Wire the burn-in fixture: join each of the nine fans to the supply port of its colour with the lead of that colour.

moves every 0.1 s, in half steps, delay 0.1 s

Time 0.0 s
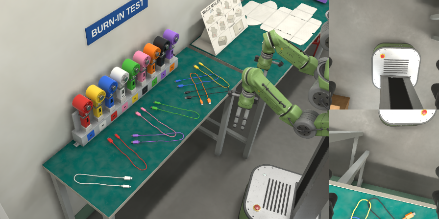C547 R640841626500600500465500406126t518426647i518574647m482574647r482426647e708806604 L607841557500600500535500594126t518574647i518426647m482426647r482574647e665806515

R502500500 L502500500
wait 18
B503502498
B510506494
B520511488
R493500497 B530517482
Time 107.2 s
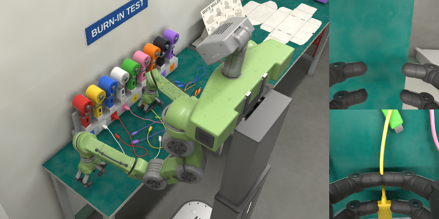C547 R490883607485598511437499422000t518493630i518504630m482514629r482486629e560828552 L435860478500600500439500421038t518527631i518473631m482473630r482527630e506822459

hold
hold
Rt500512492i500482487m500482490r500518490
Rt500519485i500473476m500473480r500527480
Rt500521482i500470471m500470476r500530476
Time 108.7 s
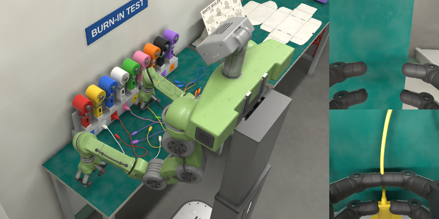C547 R485884612485598511437499422000t519494629i518504629m482513628r482487628e556826556 L435860478500600500439500421038t518527631i518473631m482473630r482527630e506822459

R485496509
R493498505
R495498505
R497496505
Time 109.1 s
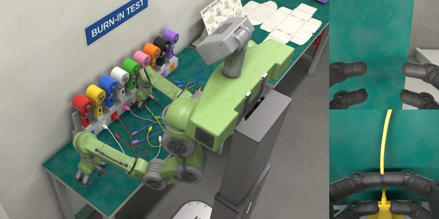C547 R482884613485598511437499422000t519494629i518504629m482513628r482487628e552824559 L435860478500600500439500421038t518527631i518473631m482473630r482527630e506822459

R497494505
R495492505
R495490507
R493490507502498502500
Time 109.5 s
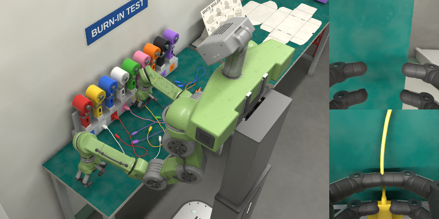C547 R482883613485598511437499422000t519494629i518504629m482513628r482487628e552824559 L435860478500600500439500421038t518527631i518473631m482473630r482527630e506822459

R490492510
R488494511
R486494513502500502500
R485492515503500504500
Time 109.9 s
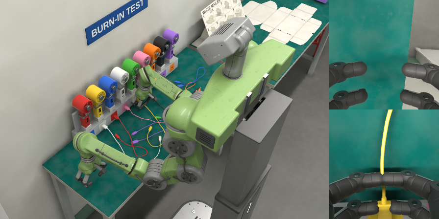C547 R481883614485598512438499422000t519494629i518504629m482513628r482487628e551823559 L436860478500600500439500421038t518527631i518473631m482473630r482527630e506822459

R483492516503498504500m500471478r500530478
R479494518503498504500
R479496518
R479496518502500502500m500471479
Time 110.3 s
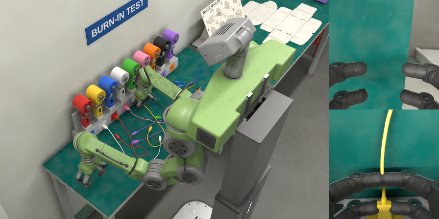C547 R480883615482598513438499422000t519494629i518504629m482513627r482487627e551823559 L436860478500600500439500421038t518527631i518473631m482473630r482527630e506822459

R477496519502500502500
R479496518m500471480
hold
hold
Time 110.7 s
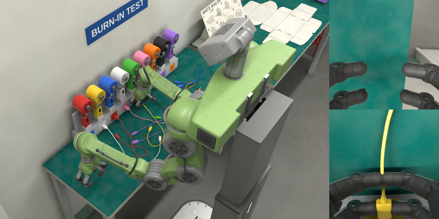C547 R479883616481597514438499422000t519494629i518504629m482513627r482487627e550823560 L436860478500600500439500421038t518527631i518473631m482473630r482527630e506822459

hold
R490494510t500520484i500471473m500472481r500529480
R495494507t500511490i500480483m500480488r500521487
R499492504t500494499i500503497m500498500r500503499
R500492502t500481502i500521501m500512503r500488502
Rt500478504i500526502m500515504r500485503
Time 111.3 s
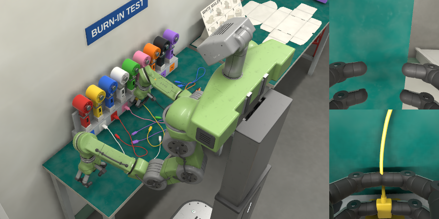C547 R479883616481597514438499421000t519493629i518503629m482513627r482486628e551824559 L435860478500600500439500421038t518527631i518473631m482473630r482527630e506822459

R500494500t500482503i500525502m500516503r500485502
R504494497t500493501i500511501m500507501r500493501
R506492497t500500499i500502500r500499500
R507488497m500499500
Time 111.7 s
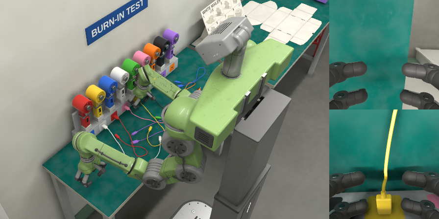C547 R478882616482597514438500421043t519471632i518530631m482529631r482472630e551823559 L435860478500600500439500421038t518527631i518473631m482473630r482527630e506822459

R511480492t500502499i500498500
R525466481m500499500
R543458469i500499500
R570456454500494498500
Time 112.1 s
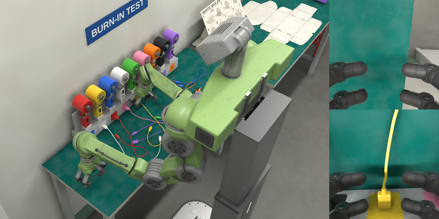C547 R482877613481597514438500421039t519473631i518528631m482528631r482473630e556825556 L435860478500600500439500421038t518527631i518473631m482473630r482527630e506822459

R594460447497486496500
R611470472495476495500
R615480514494464491500
R606490555493456487500
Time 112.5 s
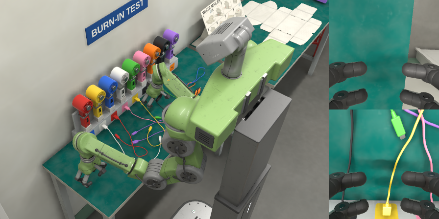C547 R502869606482598510449500414038t519473631i518527630m482527631r482473630e569828549 L435860478500600500439500421038t518527631i518473631m482473630r482527630e506822459

R595498581493454485500
R589500593495452485500
R588500595497450484500
R586500595499450484500
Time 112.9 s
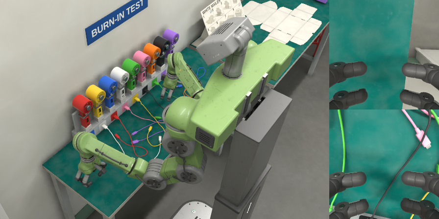C547 R520869620488599502476499403038t519473631i518527630m482527631r482473630e569825556 L435860478500600500439500421038t518527631i518473631m482473630r482527630e506822459

R582502598501452485500
R571510604503456485500
R558516609504460487500
R539516596504470491500
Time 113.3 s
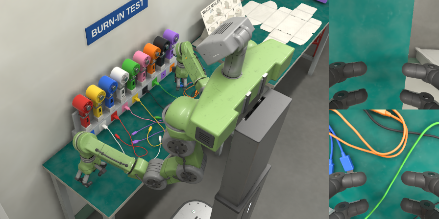C547 R537870641498600499511499401038t519473631i518527630m482527631r482473630e568818571 L435860478500600500439500421038t518527631i518473631m482473630r482527630e506822459

R525514575505482495500
R512508540504490497500
hold
hold
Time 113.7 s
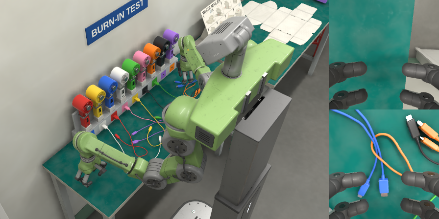C547 R543873657503600500527499404038t519473631i518527630m482527631r482473630e567811584 L435860479500600500439500421038t518527631i518473631m482473630r482527630e506822459

hold
hold
hold
hold
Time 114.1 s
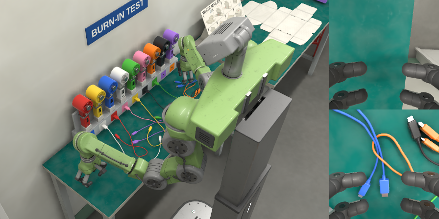C547 R543873657503600500527500404038t519473631i518527630m482527631r482473630e567812584 L435860478500600500439500421038t518527631i518473631m482473630r482527630e506822459

hold
R500498498
hold
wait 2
R502518498509498494500t500504500i500495500m500495500r500505500
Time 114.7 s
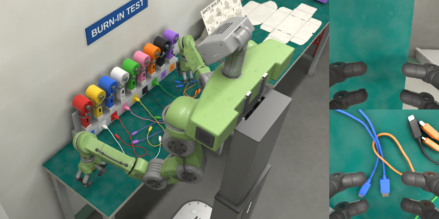C547 R543873657503600501527500404038t519473631i518527630m482527631r482473630e567812584 L435860478500600500439500421038t518527631i518473631m482473630r482527630e506822459

R502536498518496490500
R501546496520496490500t500504500i500495500m500495500r500505500
R502544498517498491500t500503500i500495500m500495500r500505500
R502538498i500497500r500503500
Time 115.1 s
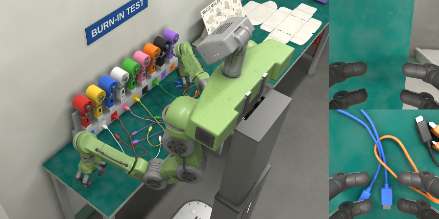C547 R543882657510599513529509405028t519478631i518522630m482522631r482478630e567817578 L435860478500600500439500421038t518527631i518473631m482473630r482527630e506822459

R500528500t500502500i500496500m500496500r500504500
R502518500t500503500
R502512498t500504500i500495500m500495500r500505500
Rt500504500i500495500m500495500r500504501
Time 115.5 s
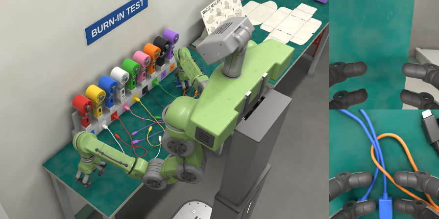C547 R543887657511598514529510405022t519480631i518518630m482518631r482482630e566818578 L435860478500600500439500421038t518527631i518473631m482473630r482527630e506822459

Rt500504500r500503501
Rt500504500m500499500r500499501
Rt500500499i500498499m500497498r500502499
Rt500502497i500494497m500492496r500507497
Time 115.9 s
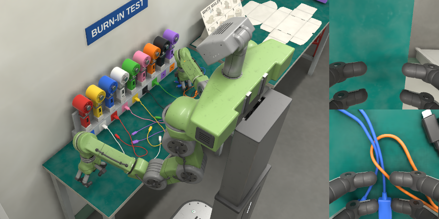C547 R543887657510598514529510405012t519485631i518514630m482515631r482485630e566818578 L435860478500600500439500421038t518527631i518473631m482473630r482527630e506822459

Rt500505496i500490495m500488494r500511495
R494500491t500506497i500490495m500487494r500512495
R488498482t500505498i500493497r500512495
R481498475t500497503i500508504m500499500r500500501
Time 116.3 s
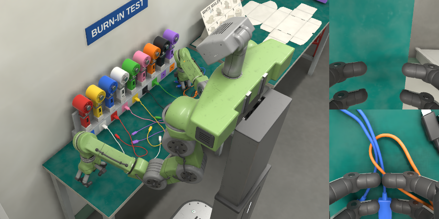C547 R542887657510599514529510405000t519490627i518505626m482514631r482486630e566818577 L435860478500600500439500421038t518527631i518473631m482473630r482527630e506822459

R476498472r500500501
R473500469
R475500468t500497501i500506502m500501499r500499500
R484500479t500494500i500507501m500505499r500495500
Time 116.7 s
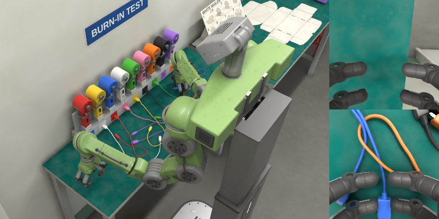C547 R537887650510598514529510405011t519486630i518513630m482515631r482485631e565820573 L435860478500600500439500421038t518527631i518473631m482473630r482527630e506822459

Rt500495500m500505499r500495500
Rm500504500
Rr500499500
hold
R502498500498500502500
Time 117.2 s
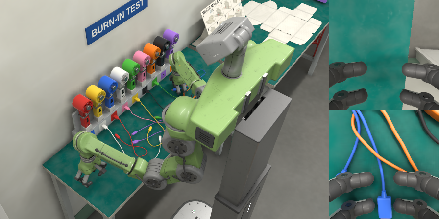C547 R536887649510599514529510405022t519481630i518519631m482519630r482480631e565821572 L435860478500600500439500421038t518527631i518473631m482473630r482527630e506822459

R502502500486500511500m500501501
R502506500475500517500t500501500i500499500m500499501r500502500
R502506502480502512500t500503499i500496498m500497499r500504498
R502506500t500505498i500493497m500494497r500507497
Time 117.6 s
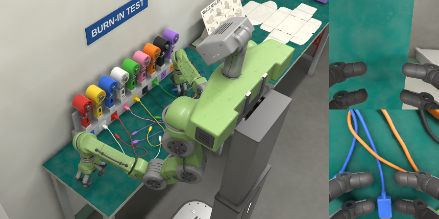C547 R536888649504600504529503404021t519481630i518519631m482519630r482481631e565818576 L435860478500600500439500421038t518527631i518473631m482473630r482527630e506822459

R502504498498500500500t500507497i500490495m500490495r500510495
Rt500506497i500491496m500490496r500509496
Rt500505498i500493497r500508497
Ri500495499m500491497r500509497
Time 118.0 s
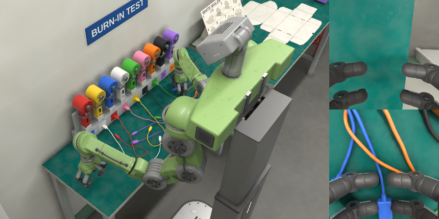C547 R536888649502600500528500404005t519488627i518510626m482515628r482486628e565817579 L435860478500600500439500421038t518527631i518473631m482473630r482527630e506822459

Rt500503500m500491497r500510497
Rt500503500i500497500m500490496r500511496
Rt500503500i500497500m500489496
Rt500503499i500497499r500512495
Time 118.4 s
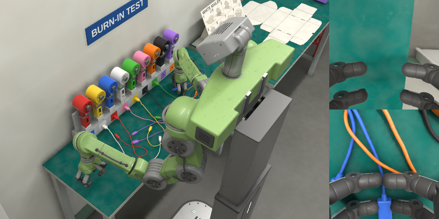C547 R536888649502600500528500404000t519492627i518506626m482514629r482486629e565817579 L435860478500600500439500421038t518527631i518473631m482473630r482527630e506822459

Rt500503499i500496499m500488495
Rr500513495
Rt500503499m500487495
Ri500496498
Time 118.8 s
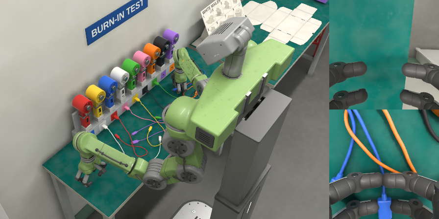C547 R536888649502600501528500404000t519493628i518505627m482514630r482486630e565817579 L435860478500600500439500421038t518527631i518473631m482473630r482527630e506822459

Rt500503499r500513494
R502504498500500500500r500514494
Rt500503499m500486494
R502506498i500495498
hold
Rt500504498
Ri500495497
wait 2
R502500498
R501488496
R503468495r500515493
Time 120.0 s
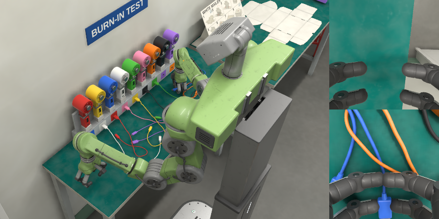C547 R536888649501600500528500404000t519494628i518505628m482514631r482486631e565817578 L435860478500600500439500421038t518527631i518473631m482473630r482527630e506822459

R504444499500502500500
R513420504500514502500m500485493
R520400510499528506500i500494497
R523410512498530509500
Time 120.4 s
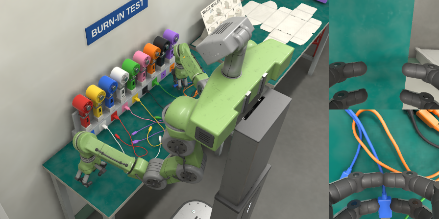C547 R537878649501600501525500403000t519494628i518505628m482514631r482486631e566816578 L435860478500600500439500421038t518527631i518473631m482473630r482527630e506822459

R514450509499518504500
hold
R500498500
Rt500502500i500497499m500489495r500511495
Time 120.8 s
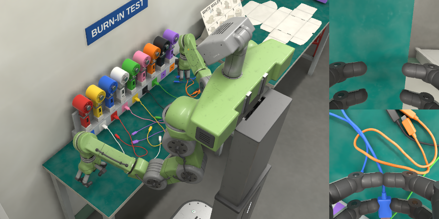C547 R540866651498600500511500401000t519494628i518505628m482514631r482486631e568813579 L435860478500600500439500421038t518527631i518473631m482473630r482527630e506822459

Rt500498501i500502501m500494497r500506497
Ri500503501
R508478500500508502500m500494497r500507497
R518444507500522508500t500501499i500499499m500492496r500509496
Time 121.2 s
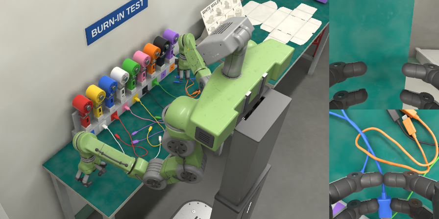C547 R540866651498600500511500401000t519492630i518507629m482514632r482486632e568813580 L435860478500600500439500421038t518527631i518473631m482473630r482527630e506822459

R525412513499538515500t500504498i500494497m500487494r500513494
R532392518500548520500t500506497i500491495m500485492r500515492
R534384520503554524500
R534384520507558525500t500501500i500499500m500491496r500509496
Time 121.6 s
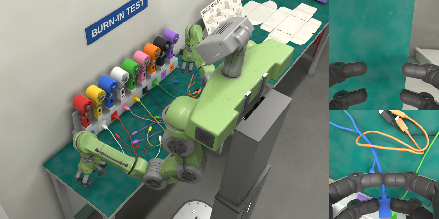C547 R544850654488599502486500401000t519493629i518505628m482514632r482486632e571809581 L435860478500600500439500421038t518527631i518473631m482473630r482527630e506822459

R529384515509558527500t500498501i500502501m500494497r500506497
R522384510511558526500
R517382505515558526500e517490495
R512384500521556524500t499502498i500497498m500490495r500511495e510492488
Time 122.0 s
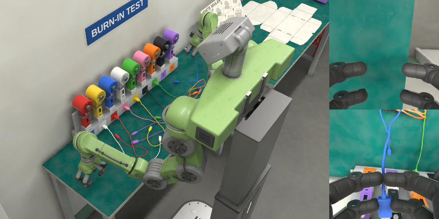C547 R550822659472594520442500419000t519492630i518507629m482514632r482486632e578805582 L435860478500600500439500421038t518527631i518473631m482473630r482527630e506822459

R505384495525554526500t499505496i500493495m500485492r500515492
R500384492532552526500t500506497i500492496
R498382488538548525500t500503499i500495498m500487494r500512494
R496384489541540524500t500498501i500502501m500494497r500506497
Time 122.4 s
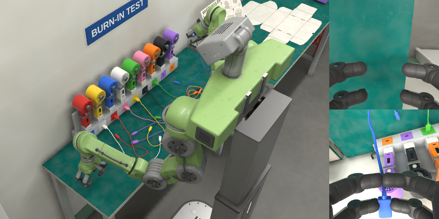C547 R551797659469580551415501448000t518494628i518505628m482514632r482486632e577807579 L435860478500600500439500421038t518527631i518473631m482473630r482527630e506822459

R496382489545532524500t500498501i500502501
R498378490549526521500i500502501
R498376492546518517500t500501499i500499499m500492496r500508496
R499372494540510515500t500504498i500495497m500487494r500513494
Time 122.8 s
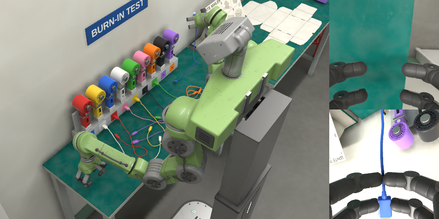C547 R550774658473557577406500467000t518492629i518507629m482515632r482486632e574809579 L435860478500600500439500421038t518527631i518473631m482473630r482527630e506822459

R501382496531504510500t500506497i500492496m500485492r500515492
R501404496522502506500
R501438496513502504500t501500500i500499500m500491496r500509496
R502472498t500498501i500502501m500494497r500506497
